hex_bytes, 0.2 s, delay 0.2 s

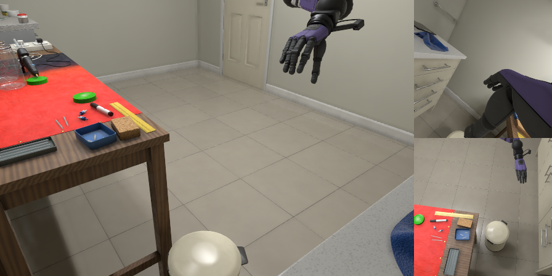R 246 207 724, -17 91 -38, -63 -40 -67, 93, tips 15 -10 122, 21 103 119, 4 105 123, -13 105 119, -28 101 98. Camera 1187, 0 47 88, 100 0 0

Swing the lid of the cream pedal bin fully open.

7C07EB89B7B973368D000800800800800800800800800800800800800800800800
